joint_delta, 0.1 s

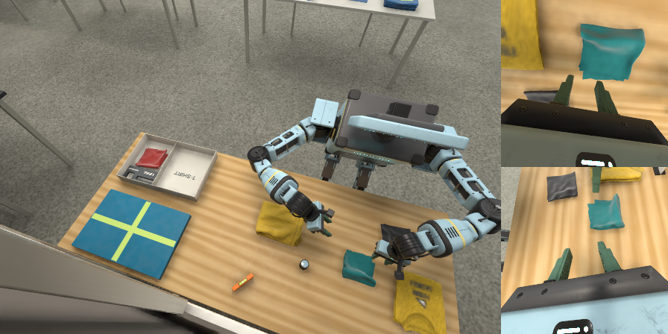R joints 111 46 -64 101 111 -75 -46, 525 -117 148, -3 68 -73, 99 13 8, 49. L joints 136 26 -101 87 103 -84 51, 566 113 87, 0 -3 -100, -14 -99 3, 40. Torso joints 315. Base. Camera 939 -294 1136, -51 -18 -84, -31 95 -2

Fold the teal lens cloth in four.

R478536520517524531537501 L496476492480498494552500 B500500500
